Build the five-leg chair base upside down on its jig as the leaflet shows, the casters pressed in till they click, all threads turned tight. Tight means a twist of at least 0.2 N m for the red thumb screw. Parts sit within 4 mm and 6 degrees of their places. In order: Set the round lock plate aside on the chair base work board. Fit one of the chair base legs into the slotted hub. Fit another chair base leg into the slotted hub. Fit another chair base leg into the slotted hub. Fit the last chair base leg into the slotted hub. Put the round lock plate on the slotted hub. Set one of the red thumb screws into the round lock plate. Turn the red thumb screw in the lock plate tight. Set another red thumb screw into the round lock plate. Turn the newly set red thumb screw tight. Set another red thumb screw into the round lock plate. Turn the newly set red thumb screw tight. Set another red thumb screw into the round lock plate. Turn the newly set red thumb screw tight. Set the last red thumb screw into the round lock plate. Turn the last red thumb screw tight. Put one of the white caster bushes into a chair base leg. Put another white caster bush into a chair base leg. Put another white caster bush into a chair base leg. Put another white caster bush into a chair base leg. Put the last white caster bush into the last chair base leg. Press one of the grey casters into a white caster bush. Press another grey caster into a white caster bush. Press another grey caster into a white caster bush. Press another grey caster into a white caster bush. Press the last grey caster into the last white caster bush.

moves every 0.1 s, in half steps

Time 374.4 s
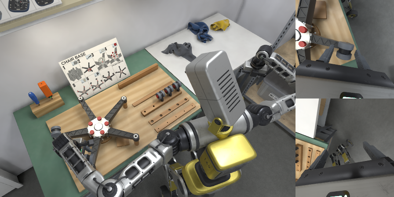C554 R645720435500600500595500470110e696691391 L427737328524597502501502400065e467683279

L525444529496494498500
L546448556494492495500e488484517
L564462578493490495500e483486522
L576478589493486495500
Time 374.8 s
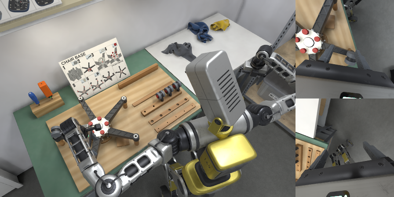C554 R645720435500600500595500470110e696691391 L438727342526597499508497400065e465680282

L580488596493484495500
L579492598491484495500
L580496596491486495500
L580498596493486495500
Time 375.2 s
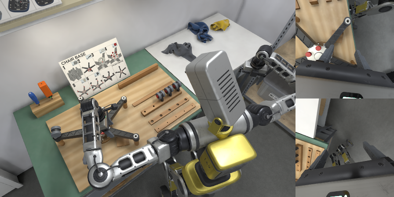C554 R645720435500600500595500470110e696691391 L456725363529596495519490402065e456683293

L582502596493484495500
L581504598491484495500
L579506598491484495500
L578508595491484495500e480550623
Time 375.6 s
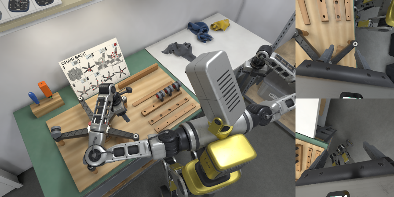C554 R645720435500600500595500470110e696691391 L474726384533594492529482406065e447696317

L580510596491484495500e494538624
L580510596490484497500e506530625
L580514596490486497500e518532623
L580516596492486497500e527518616
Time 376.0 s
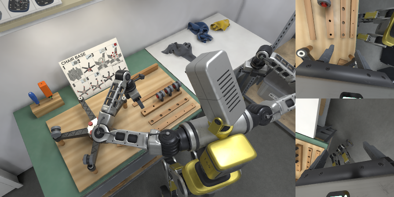C554 R645720435500600500595500470110e696691391 L491729405536592488539473412065e448703345

L580520594492484497500e536512609
L578522594490484497500e544512604
L578526595490486497500e553512599
L576530593492486497500e560510593
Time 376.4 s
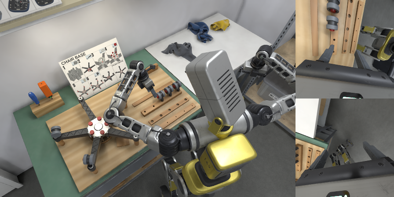C554 R645720435500600500595500470110e696691391 L509734426539591485548466419065e458706368

L565532580492488497500
L553534566494490499500
L538536551496492500500
L526536535498494498500
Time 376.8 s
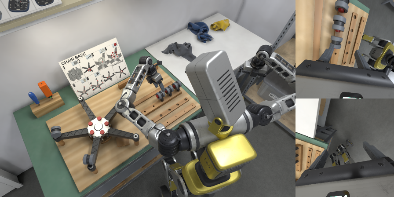C554 R645720435500600500595500470110e696691391 L520741439541589483553461424065e471708383

L514530518
L505522509500498500500
hold
hold
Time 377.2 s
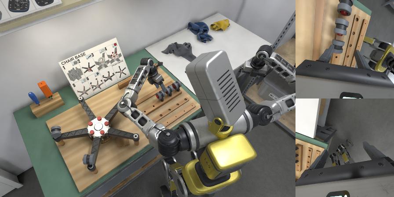C554 R645720435500600500595500470110e696691391 L522745441542589483554461425065e473710384

L498500500
hold
L500502500
L500508500
L498516500
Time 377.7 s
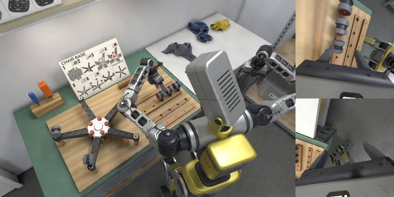C554 R645720435500600500595500470110e696691391 L522745441542589483554461425065e473710384

L496532500
L498546500
L500552500
L500550498
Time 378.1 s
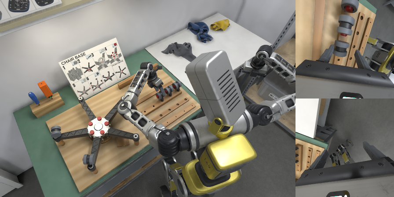C554 R645720435500600500595500470110e696691391 L521755441542589483553461425065e473715383

L500540500
L500528500
L500516500
L500508500
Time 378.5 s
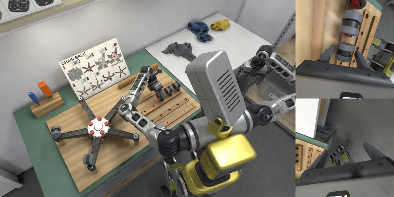C554 R645720435500600500595500470110e696691391 L521762441542589483553461425065e474718382

hold
L500500500
L500500500500500498460
L500500500500500498460
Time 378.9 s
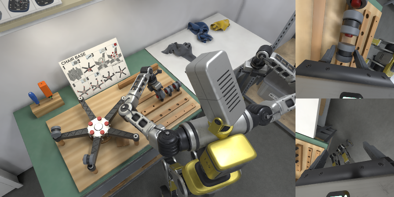C554 R645720435500600500595500470110e696691391 L521762441543589483553460425049e474718382

L500500500500500500460
L498500500502500502490
L498500500502500500490
L498500502500500500490
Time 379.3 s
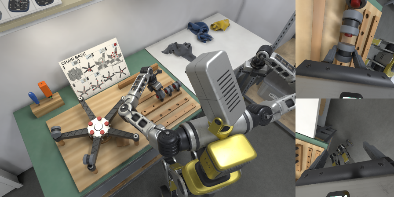C554 R645720435500600500595500470110e696691391 L521762440542589484553461425049e473718382

hold
hold
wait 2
L500494502
L498484502
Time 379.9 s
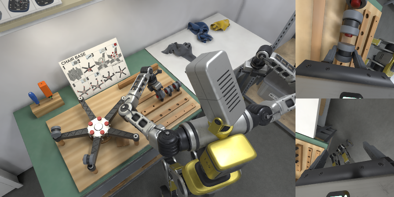C554 R645720435500600500595500470110e696691391 L521761441542589483553461425049e474718382

L498466502e494478503
L496452500500498502500
L484440498497490506500
L470434497493480509500
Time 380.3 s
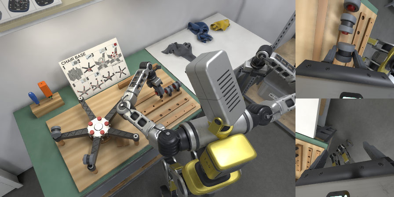C554 R645720435500600500595500470110e696691391 L519750440540590484558461429049e472713382

L448436494488466515500
L426446492486452520500
L413454490485442524500
L405462487485436526500
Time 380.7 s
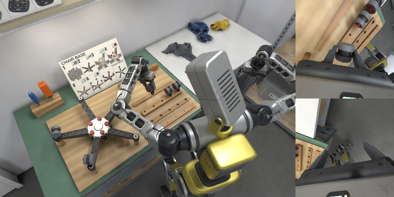C554 R645720435500600500595500470110e696691391 L502739439530595488586468461049e466705379

L401470489487434527500
L401476489489432525500e471468469
L401482489491432525500
L401484489493430523500
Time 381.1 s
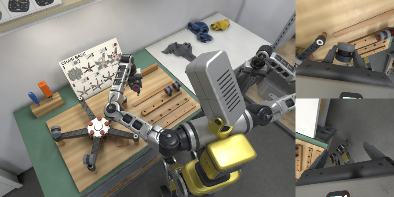C554 R645720435500600500595500470110e696691391 L480734436516598493598485513049e460698372

L399486488495430524500
L399488488499430522500
L401490489501428522500
L399492488504428521500
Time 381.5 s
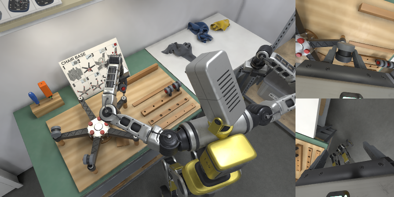C554 R645720435500600500595500470110e696691391 L460732434504600497582498558049e456696366

L399494488508430521500
L399494488510430519500e485488474
L401496489512428517500
L399498488516428518500
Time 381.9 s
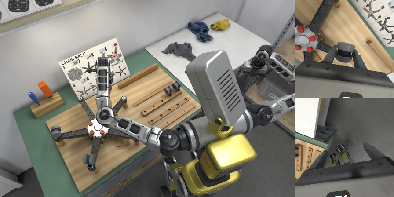C554 R645720435500600500595500470110e696691391 L435731431488599503533501595049e453694361

L398500490518430518500
L399500488520430516500
L401502489522432515500
L403504489525434513500
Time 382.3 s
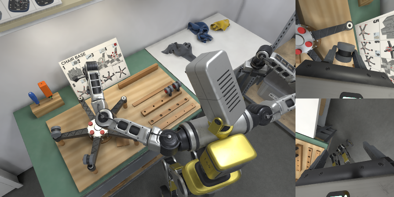C554 R645720435500600500595500470110e696691391 L412731429473596508480486597049e452694358

L413506490525440513500
L426508494523450511500
L442510495519462508500
L456512497515470506500
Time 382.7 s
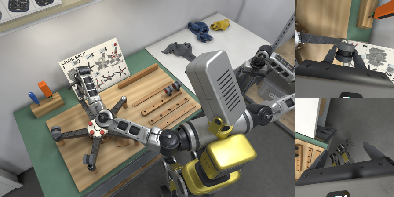C554 R645720435500600500595500470110e696691391 L397733427463592512449470581049e452695359

L472512499509480505500e500498502
L486510500506490503500
L494504499
hold
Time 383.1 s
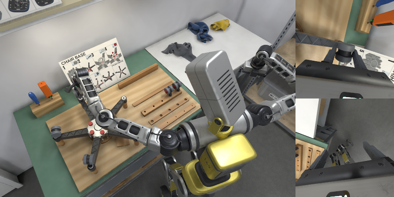C554 R645720435500600500595500470110e696691391 L393735427461591513444466575049e452695359

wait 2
L502500500
L502504498
L500510498
L500514498
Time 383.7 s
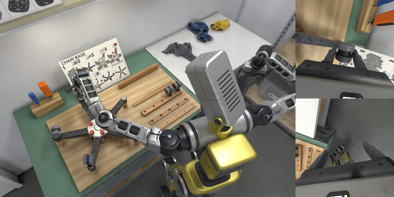C554 R645720435500600500595500470110e696691391 L394736426461591513444466576049e452696358

L500518500
L500520500
L500518500
L500512500
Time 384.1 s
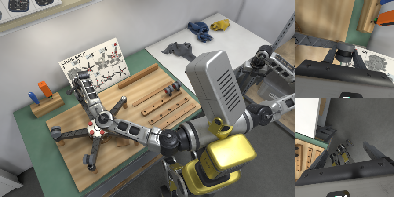C554 R645720435500600500595500470110e696691391 L394740426461591513444466576049e452698358

L500512500
L500514500
L498514502
L496520502
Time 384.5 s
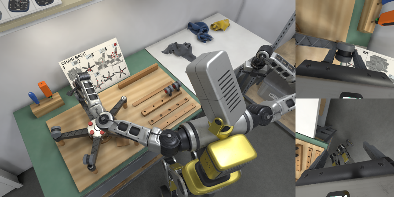C554 R645720435499600500595501470110e696691391 L394742426461591513444465575049e452699357

L496524502
L494526503
L494526503
L494524503
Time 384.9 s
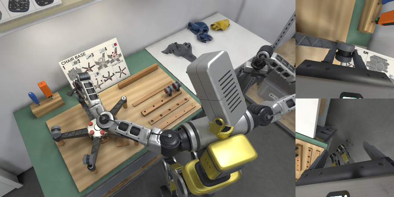C554 R646720435499600500595501470110e696691391 L394742426461591513444465575049e452699358

L496516502
L498508502
L498502502
L498496502
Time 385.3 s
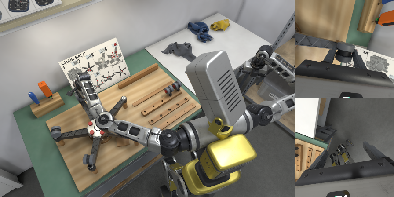C554 R645720435500600500595500470110e696691391 L394742426461591513444465575049e452699357

L498492502
L498490500
L500488500
L500490502498502500500
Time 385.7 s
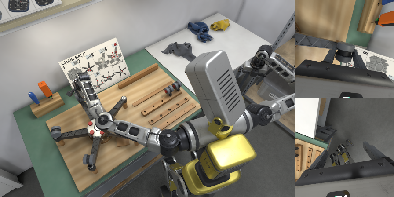C554 R645720435500600500595500470110e696691391 L393742426461591513444465575049e452699357

hold
hold
L502494502
L502500502498502500516
hold
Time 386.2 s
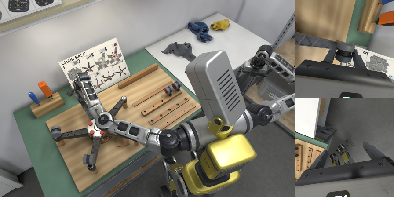C554 R645720435500600500595500470110e696691391 L394742426461591513444465575057e452699357

L500502500
hold
L500500500
L500490500
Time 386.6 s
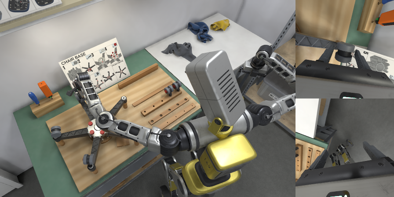C554 R645720435500600500595500470110e696691391 L393742426461591513444466576065e452699358

L500478500
L502460500
L510448501498506500500
L540452507488524497500
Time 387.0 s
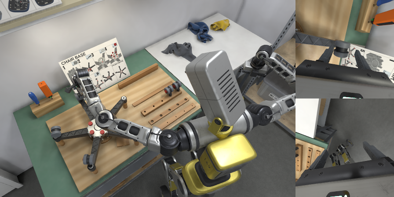C554 R645720435500600500595500470110e696691391 L394734426462591513446466577065e452696358

L571468512479542494500
L594482519475556493500e498490498
L604488520475562491500e498490500
L609494519475566489500e501496508
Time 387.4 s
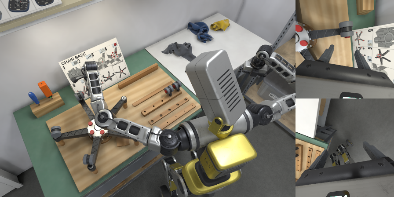C554 R645720435500600500595500470110e696691391 L413729430471595510479483596065e452693358

L609498519477568487500e505500513
L608500521479568488500e506500517
L610500521481568488500e509500523
L610502521483568486500e511500527
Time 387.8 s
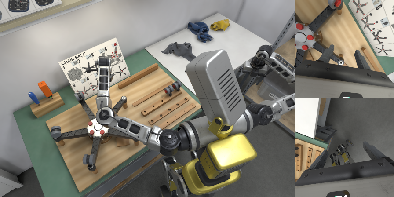C554 R645720435500600500595500470110e696691391 L437728434483598507530499595065e453693361

L608502521486568484500e513502528
L609504519488568484500e515504530
L609506519490568485500e516504534
L608506521494570485500
